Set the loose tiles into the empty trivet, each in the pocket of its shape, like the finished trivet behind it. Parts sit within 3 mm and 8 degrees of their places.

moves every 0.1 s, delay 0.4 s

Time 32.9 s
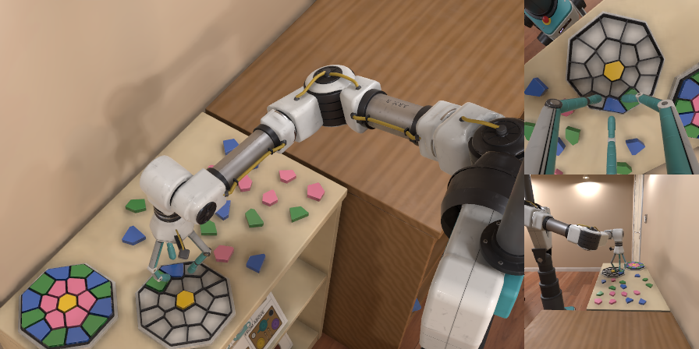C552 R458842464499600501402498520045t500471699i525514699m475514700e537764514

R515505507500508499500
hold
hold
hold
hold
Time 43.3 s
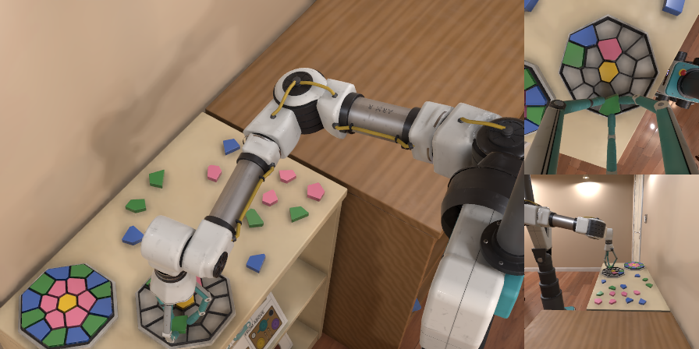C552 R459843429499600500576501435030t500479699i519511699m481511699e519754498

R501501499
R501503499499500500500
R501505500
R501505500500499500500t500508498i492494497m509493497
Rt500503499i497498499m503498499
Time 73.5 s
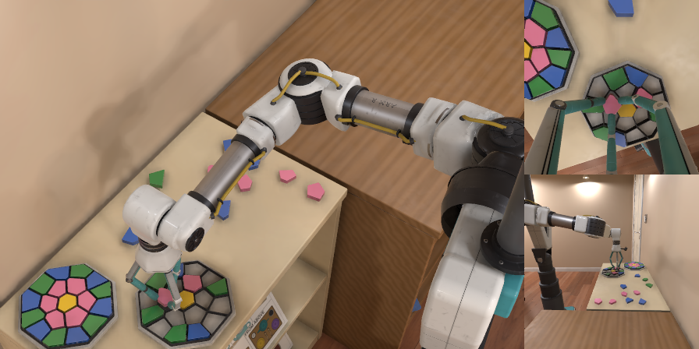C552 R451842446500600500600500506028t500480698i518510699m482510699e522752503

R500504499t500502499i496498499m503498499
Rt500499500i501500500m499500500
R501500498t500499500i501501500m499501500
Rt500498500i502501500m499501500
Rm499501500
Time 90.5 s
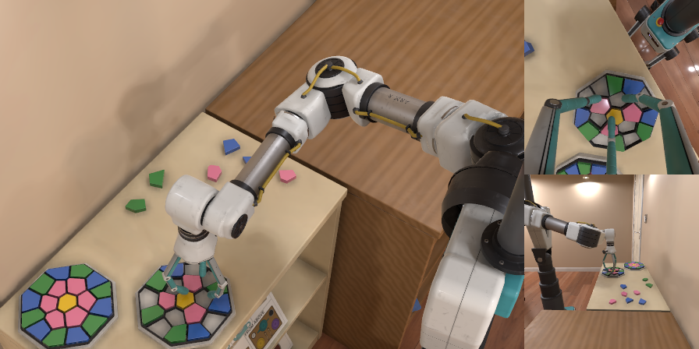C552 R469842455499600500487500401046t500471699i525514699m474515700e537760516

R513502569501486500500
R512505561501488500500
R510507549501490500500
R507507532500493500500
R504505518
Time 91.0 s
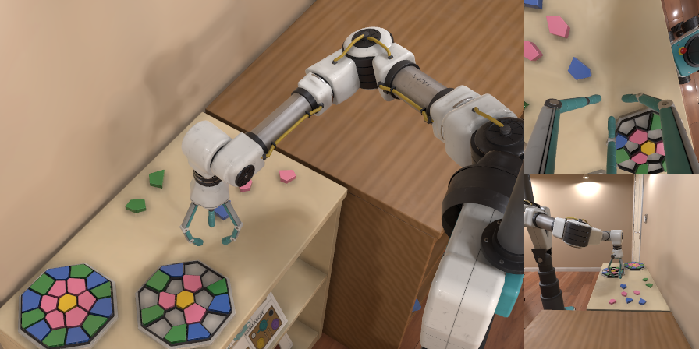C552 R474842486499600499509499400046t500471699i525514699m474515700e555755530

hold
R501500501
hold
hold
R500503499501500499500
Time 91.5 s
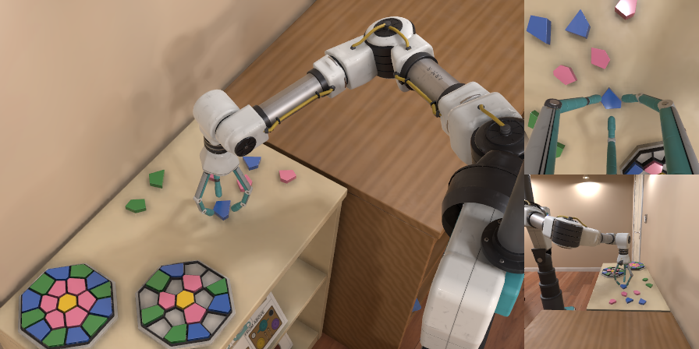C552 R478845507499600499523499403046t500471699i525514699m474515700e564753534

R500507500
R500510500
R500508499501500500500t500502500i498499500m503499500
R500505499t500504500i496498500m505497500
R500502499
R500501499t500504500i496498500m504497500
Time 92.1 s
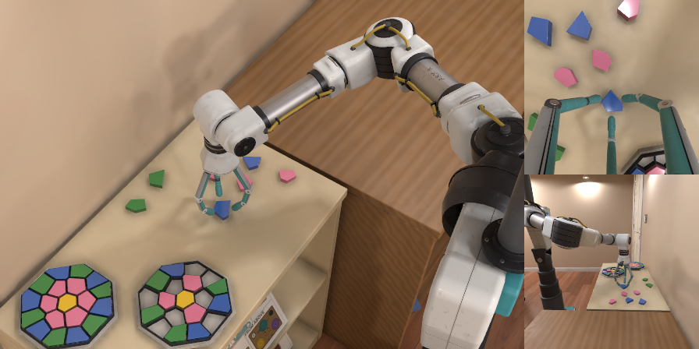C552 R478846507500600500523500403046t500471699i525514699m474515700e564754534

Rt500504500i496498500m504498500
Rt500504500m501500500
Rt500501500i497498499m504498499
Rt500505498i492495497m509495497
R500498498t500507498i490494497m511493496
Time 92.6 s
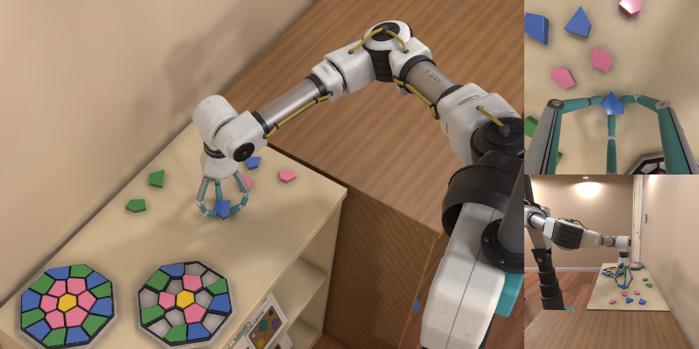C552 R478849508500600500523500403037t500475699i521512699m479512700e563755533

R500492497500502500500
R498486495500505500500m510494497
R494480489500514500500i491496497
R490479482500524500500e489494497
R485482474500535500500i490495497
R482487468500543500500
R479494464500547500500t500508498i489494497m512493496
R478497463500550500500t500510497i487493496m514492495
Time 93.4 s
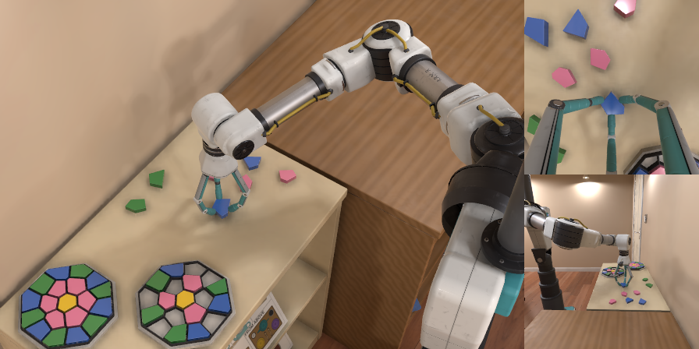C552 R477846506500600500517500401033t500477699i520511699m480511699e563754533

R478499463500550500500
R478498463500551500500e475510482
R479499462500551500500e475509481
R479499462499551501500
R479499462499551501500
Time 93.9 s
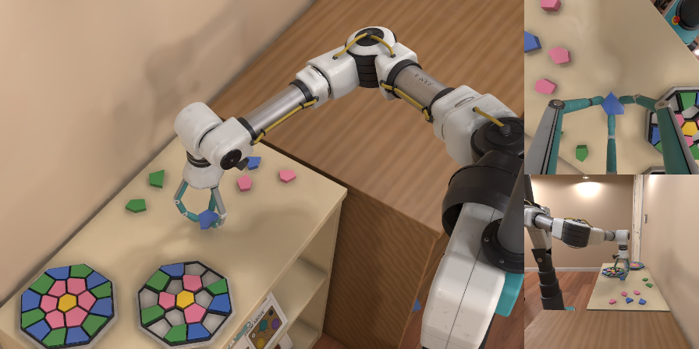C552 R469841493500600500457500410033t500477699i520511699m480511699e553756528

R478499463500550500500
R478498463500550500500
R478499463500551500500
R479499463499551500500e477510473
R478498463499551500500
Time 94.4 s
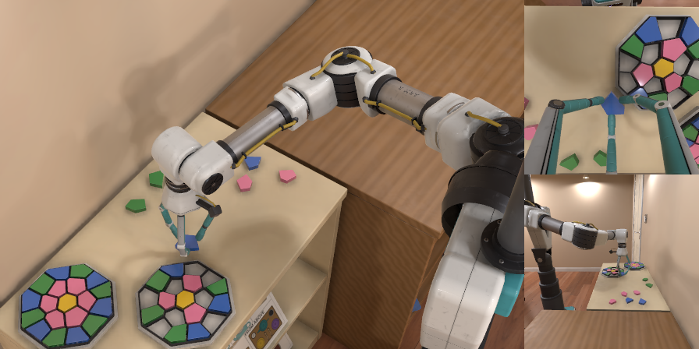C552 R460841477500600499407500464033t500477698i520511699m481511699e542761519

R479499463499550500500
R480500464500549500500
R482501468500544500500
R485501473500536500500
R490501481500525501500
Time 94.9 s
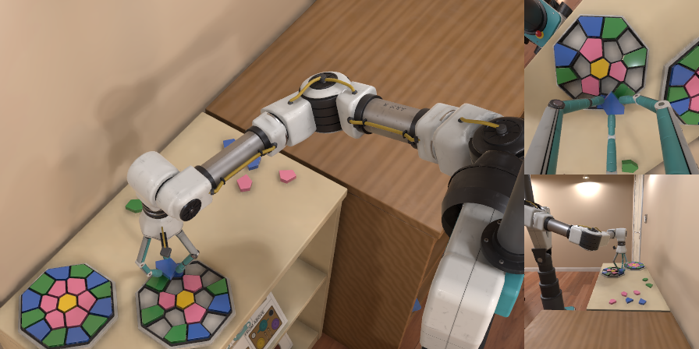C552 R450841462500600499408501538033t500477698i520511699m481511699e531766507

R494501489500514501500
R498500495500507501500
hold
Ri486494496
hold
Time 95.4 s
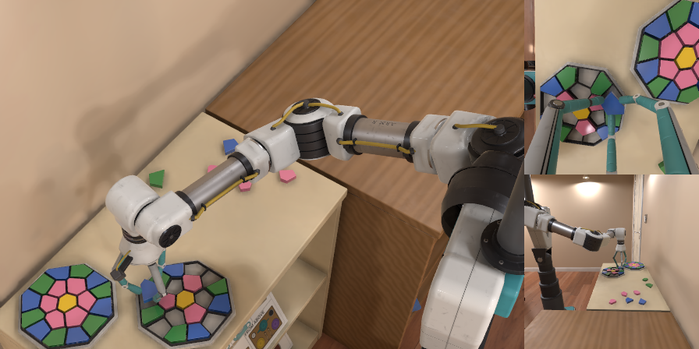C552 R443842449500600498446501584033t500477698i520511699m481511699e524770495

hold
R500501499
R500502499501499499500
R501503499e498498499
R501502499t500507499i490495497m511493497e498498500
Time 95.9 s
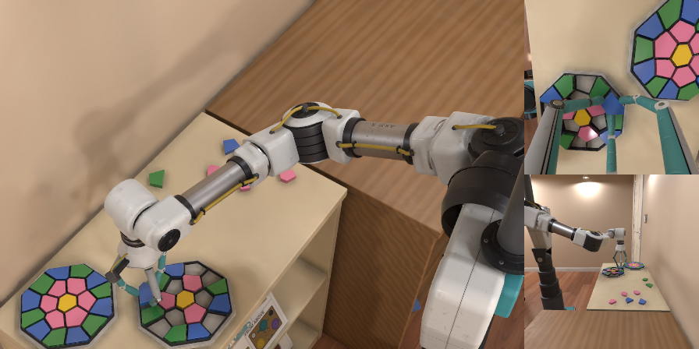C552 R442842448499600498451501587033t500477698i519512699m480511699e523771494

R501502500t500502499i497498499m504498499e500498501
Rt500499500i501500500m499500500
R500499499t500499500i501501500m499501500
Rt500498500i501501500m499501500
Ri501501500m499501500
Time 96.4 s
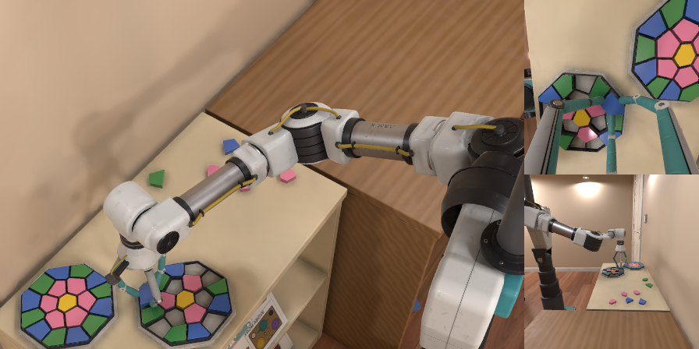C552 R442844448500600499451501587033t500477699i519512699m480511699e523771494

Ri501501500
Rt500499500i502501500m498501500
Rt500499501i502501500
Rt500498501
hold
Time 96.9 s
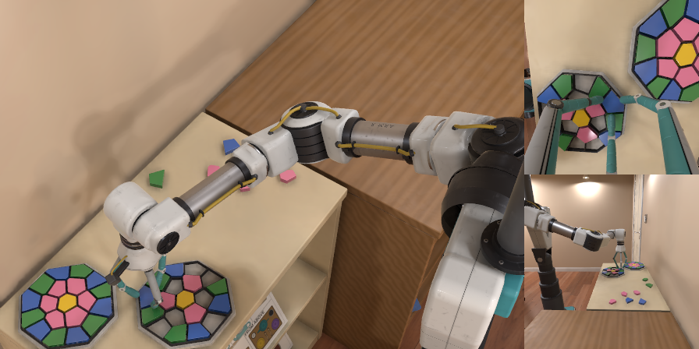C552 R442844448500600499451501587038t500475699i521513699m478513700e523770494

Ri501500500
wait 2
R500497502500498500500
R499495507500496501500
R497493521501490501500
R495493536501483502500
R492495554502475502500
R489497566503469502500
R488497574504466503500
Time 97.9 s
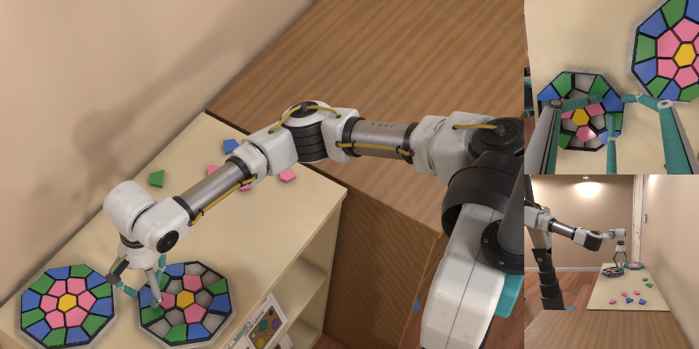C552 R442843449500600499449501586043t500472700i524514699m476514700e523770494

R487498576505464503500e509482521
R488500576505464503500
R488502574505464502500
R490504567505468501500
R491506555504473501500
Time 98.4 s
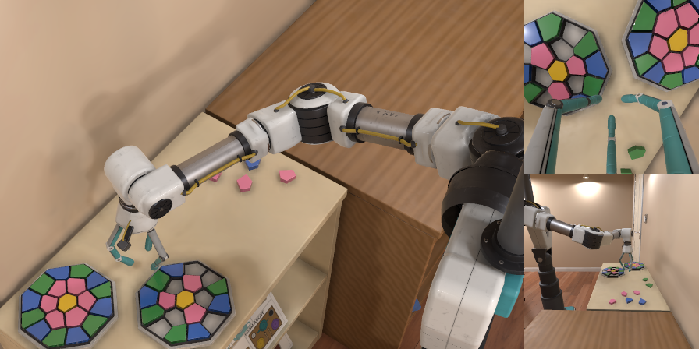C552 R438842472497600501422497562043t500472700i524514699m476514700e527765503

R494506537504482501500
R497505521502490501500
R499502508502495501500
hold
hold
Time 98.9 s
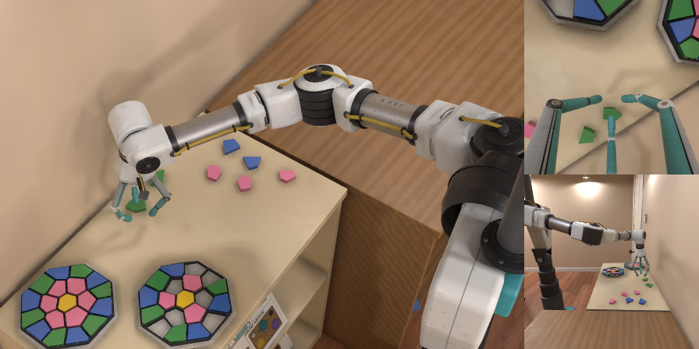C552 R432843503493600504402492517043t500472700i524514699m476514700e529760508

hold
R499503500498500496500
R497507500495500492500
R496509499495500492500
R498507498496499495500t500503500i498499500m503499500
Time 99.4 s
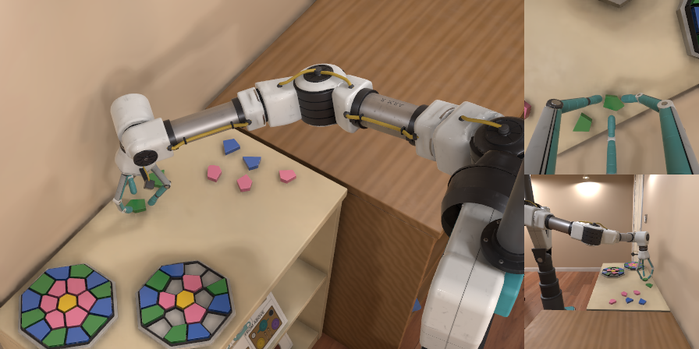C552 R431845509491599506401491507043t500472700i524514699m476514700e529760508

R501504499t500505500i496498500m505497500
R502502500500500499500t500505500
Rt500505500i496498500m505497500
Rt500504500i497498500
Rt500501500i500499500m502499500
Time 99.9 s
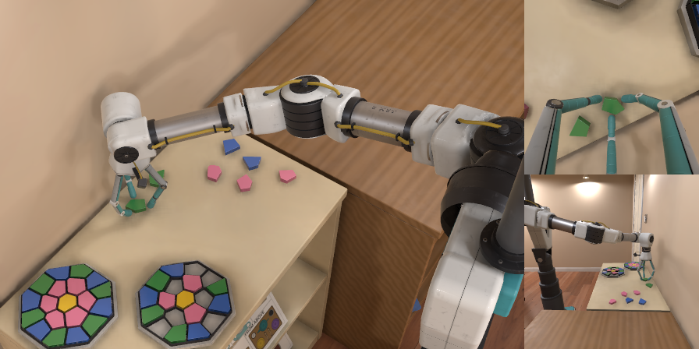C552 R430848508499600500400499507042t500473700i524514699m477513700e522759499

Rt500505498i494496498m507496497
Rt500509497i489493496m512493495
R501497498t500511496i485492495m514492494
R502492497500498500500m513493496
R503485496500495500500
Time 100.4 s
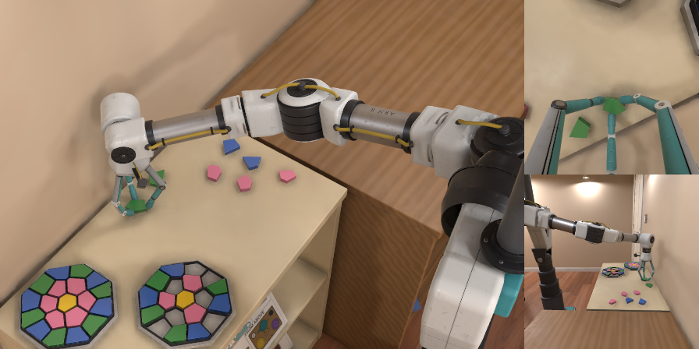C552 R430849509500600500400500507032t500478700i521512700m481511700e521760498

R506480493500487501500t500509498
R509478488500479501500e511491519
R514483483500468500500e513492520
R516488479500460499500e513493517
R518494476500455499500
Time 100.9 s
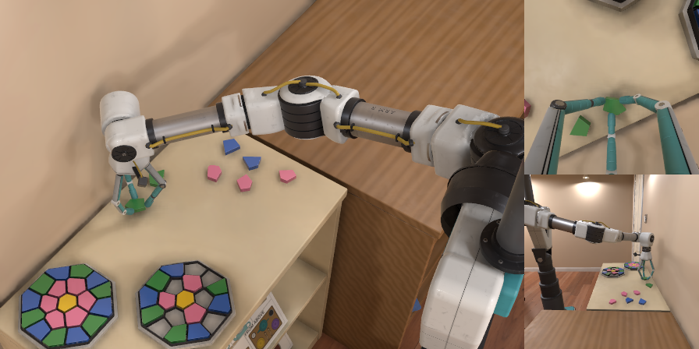C552 R430847508500600500400500504029t500480698i520512699m483510699e521759499

R518496475500453500500
R519498474500452500500
R519499475500452500500
R519499474500452500500i486491495m514494495e510497511
R519499474500452500500
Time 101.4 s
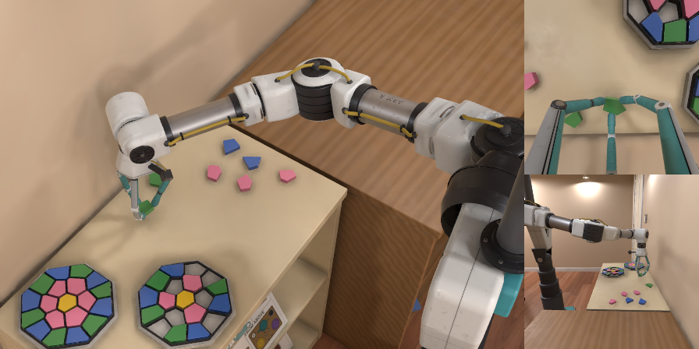C552 R436841501500600501412500453029t500480699i520512699m483510699e528756508

R519498474500452500500
R519498475500452499500
R519499475500452499500
R519499475500452499500
R519499475500451500500e506495506
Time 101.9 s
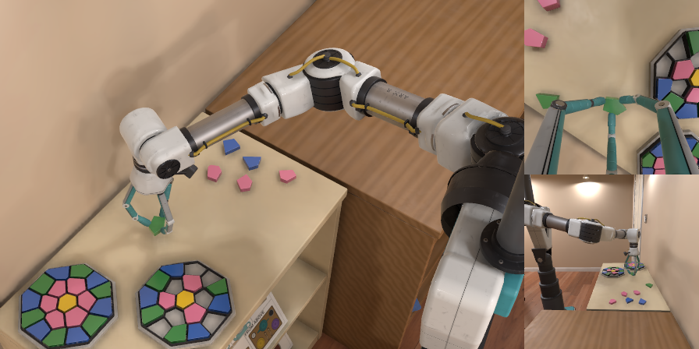C552 R444841490499600500465500406029t500480699i520512699m483510699e533756514

R519499474500451500500e505494506
R519499475500452500500e504494505
R519499475500452500500
R518499475500453500500
R518500475500454500500i485493495m513494496
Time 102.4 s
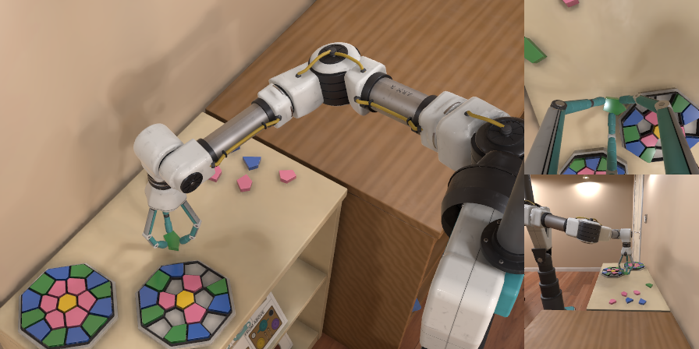C552 R453841480499600500536500407029t500480699i520512699m483510699e536755517

R516501478500459500500
R513501482500467500500
R509501488500478500500
R506501493500487500500
hold
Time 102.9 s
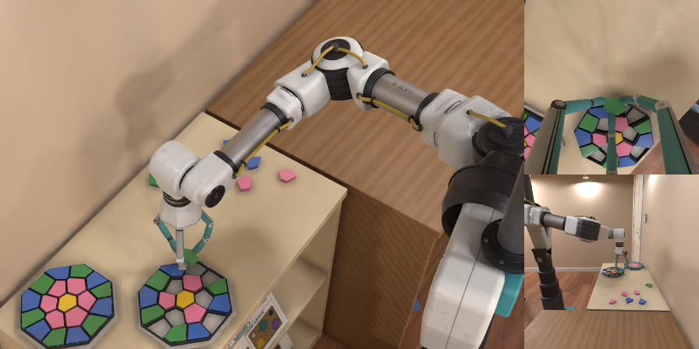C552 R460841470499600499588501453029t500480699i520512699m483510699e538753519

hold
hold
R501501498501500500500
R501503498502500500500
R501504498
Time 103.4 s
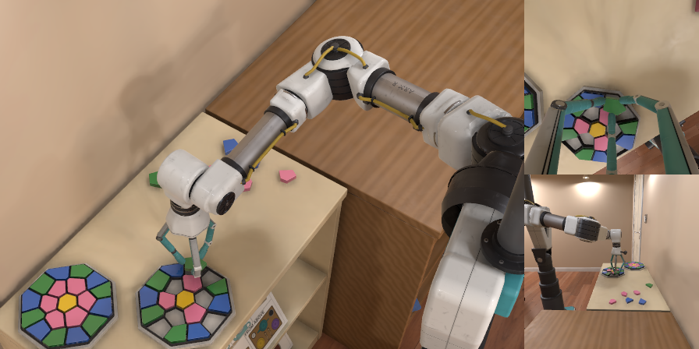C552 R464842466499600499598501478029t500480699i520512699m483510699e538753519

R500503498502500501500t500506498i489494496m510496497
Rt500502499i496498499m504499499
Rt500499500i501500500m499500500
R500500499t500499500i501501500m499501500
Rt500498500i501501500m498501500
Rt500498500i501501500
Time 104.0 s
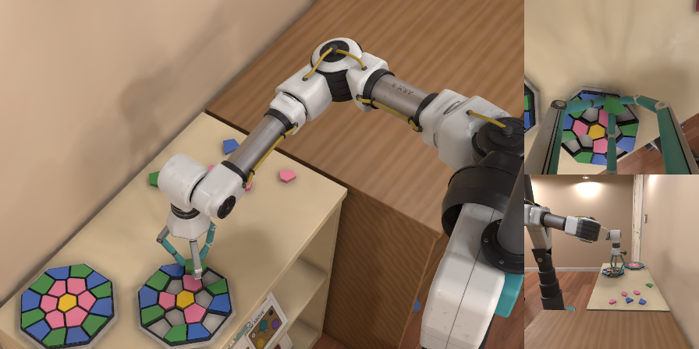C552 R464844466499600501598501478029t500480699i520512699m483510699e537753518

hold
R501498499t500499500i500499500m499501500
Rt500499500i499499500m498501500
Rt500498500
Ri500500501
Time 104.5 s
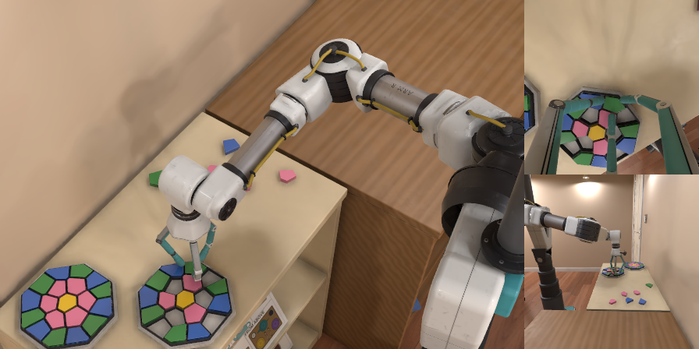C552 R463844466498600502598502478035t500477699i522513699m481512699e537754518

Ri501500500m499500500
Rt500497501i503501500m497501500
R501497501500501500500i502501500
R503495505500503500500
R508493515500508500500e511494510
R514493527500515500500e520493517
R520494542499523500500
R526496553499529500500
R529498561499533499500
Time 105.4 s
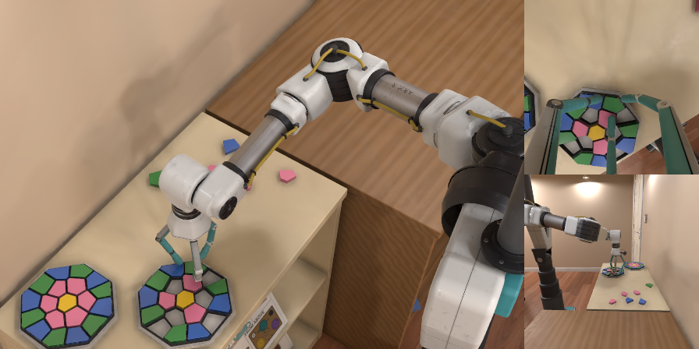C552 R464843467498600501597502477043t500472700i524514700m476514699e538753519

R530499563499535499500
R530499564499535499500
R530499565500535500500e546495519
R530500564500535500500e543494516
R529502561500534499500e540494513
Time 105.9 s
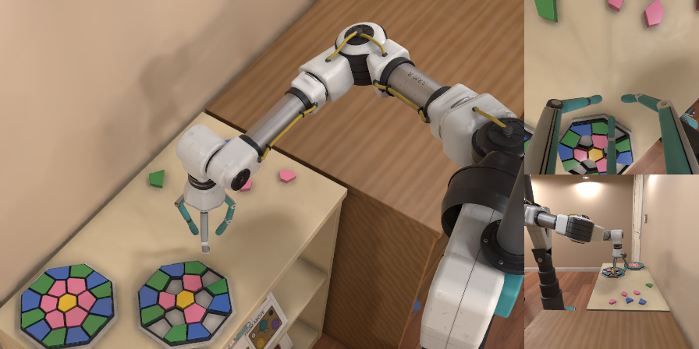C552 R472842485499600501585502447043t500472700i524514700m476514699e552751529

R526505553500530499500e533497509
R521507542500524499500
R514507528500515500500
R507505515501509500500
R503502506
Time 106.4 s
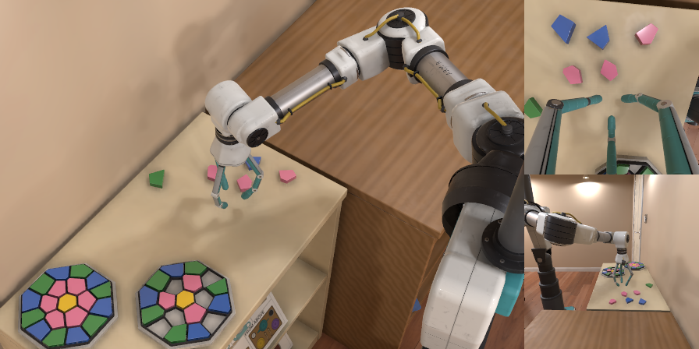C552 R484842513499600500546500411043t500472700i524514700m476514699e571749537

hold
hold
hold
R500502498500499500500
R500506499
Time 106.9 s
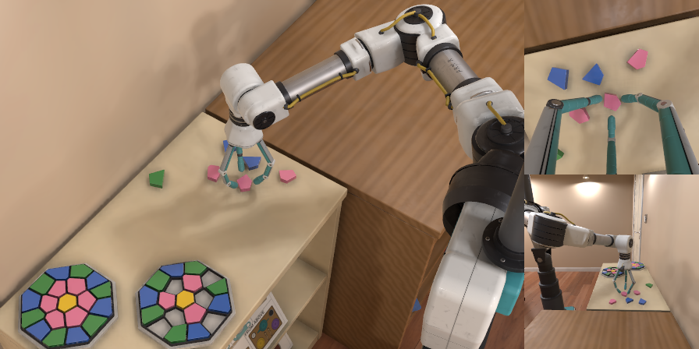C552 R490845526500600500524500403043t500472700i524514700m476514699e578749539

R500509499
R501508499t500503500i497498500m502499500
R500505498t500506500i495497500m504498500
R500502498
Rt500506500i495497500m504498500
Rm504498500
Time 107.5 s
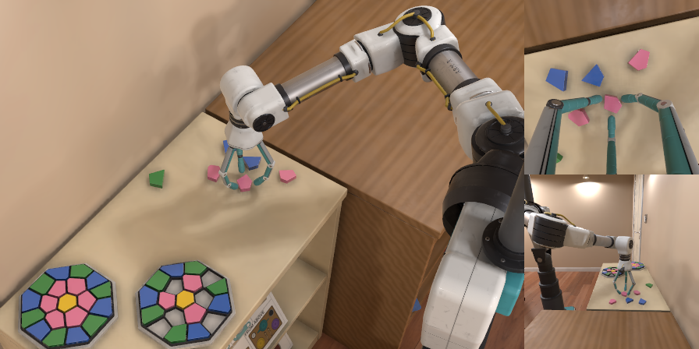C552 R490847526500600500524500403043t500472700i524514700m476514699e578750539

R501499499t500500499i500500499m504498500
Rt500505498i494496497m505497498
Rt500509497i488493496m509495497
R501498499
R500492497500501500500
R499486494500504500500
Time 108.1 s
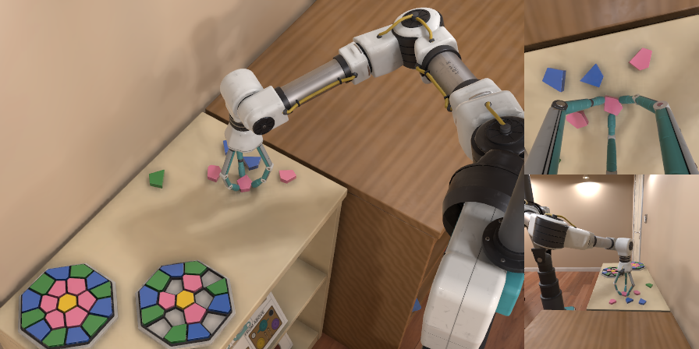C552 R490849526500600500524500403032t500478700i520511700m480511700e578751538

R497480486500512500500
R495479477500521500500m509496497
R492483467500532500500
R489489458500540500500e484503496
R488494453500545500500t500508498i488492496m510496497e481504495
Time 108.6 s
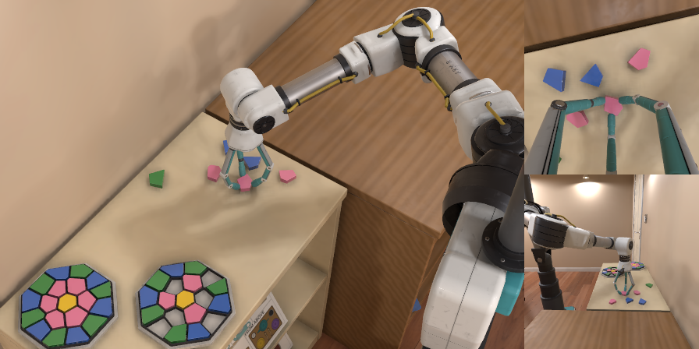C552 R490847526500600500523500403030t500480699i519511699m481510699e578751539

R487496451500547500500t500510498i487491496m512495497
R488498451499548500500t500511497i485490495m513494496
R488499451499549500500
R488499451499549500500t500510497
R488499451500549499500i485490495
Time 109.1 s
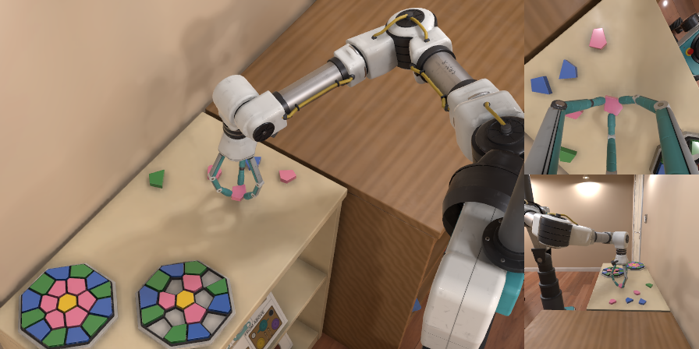C552 R487841512500600500477500403030t500480699i519511699m481511699e573751537

R488499451500548500500
R488499450500548500500e473514484
R488499450500548500500e473514483
R488498451500548500500e472514481
R487498451500549500500
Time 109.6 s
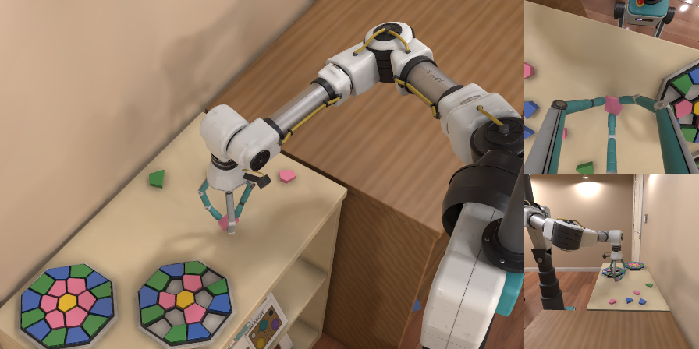C552 R481841491500600499418500442029t500481699i519511699m482511699e562756533

R488499451500549500500
R488500451499548500500
R489500453500546500500
R490501459500541500500m513495496
R492501466500533500500
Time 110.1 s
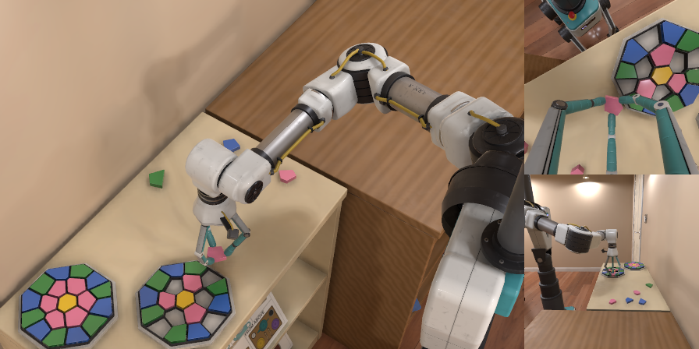C552 R476841470500600500401500510029t500481699i519511699m482511699e550763524

R495501477500522501500e490507487
R498501486500513501500
R499500494
hold
R500499499
